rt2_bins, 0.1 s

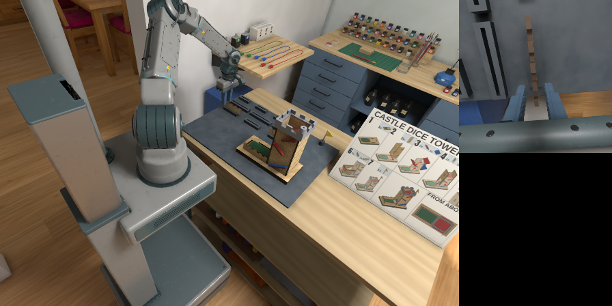R 560 255 58, 0 0 -100, -100 -9 0, 26. Base. Camera -187 -489 754, 52 48 -71, 73 -67 9

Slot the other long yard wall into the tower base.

0 128 128 126 128 128 128 194 128 128 128
